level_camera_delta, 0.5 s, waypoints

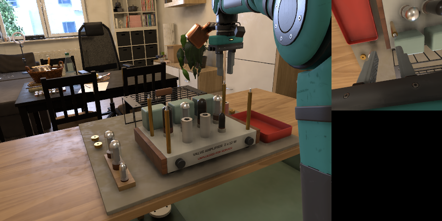R 196 166 811, 0 100 0, -89 0 -46, 33. Camera 399, -2 35 94, 100 6 0

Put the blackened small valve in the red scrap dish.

R465531373500490500500
